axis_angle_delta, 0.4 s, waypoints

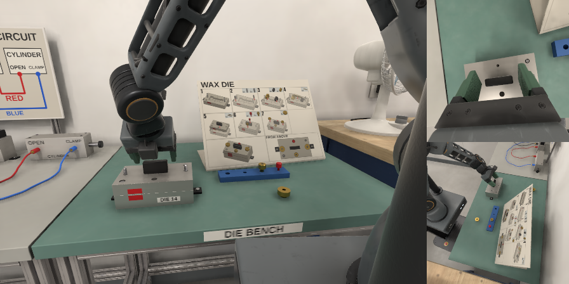R 370 362 106, 64 7 -77, 11 -99 0, 72. Base. Camera -90 234 276, 95 -2 -30, -2 -100 -1

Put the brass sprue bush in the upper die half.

position: 1.7 -5.3 1.6; rotation: 0.06 -0.27 -0.96 6.6; gripper: 4.4
base: 0.0 0.0 0.0
